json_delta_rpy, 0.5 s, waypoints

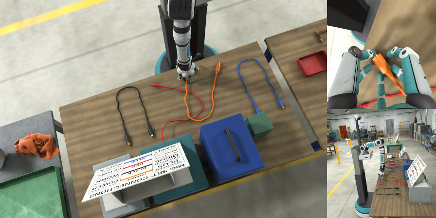R 318 -128 20, -19 12 -97, 84 -49 -23, 53, tips 0 -36 147, 33 -11 147, 19 27 146, -21 27 146, -33 -10 147. Base. Camera 1017 -365 1490, -34 2 -94, 33 94 -10

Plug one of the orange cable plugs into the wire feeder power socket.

{"arm": {"position": {"x": 1.2, "y": 2.6, "z": -1.6}, "rotation": {"roll": -0.1, "pitch": 0.2, "yaw": 4.7}, "thumb": {"thumb_x": 0.0, "thumb_y": 3.4, "thumb_z": -0.8}, "index": {"index_x": 0.6, "index_y": 0.0, "index_z": 0.0}, "middle": {"middle_x": 2.8, "middle_y": 1.6, "middle_z": 1.1}, "ring": {"ring_x": 0.0, "ring_y": 4.1, "ring_z": 1.1}, "little": {"little_x": -0.1, "little_y": -0.1, "little_z": -0.1}}, "base": {"forward": 0.1, "left": 0.1, "turn_left": 0.0}}
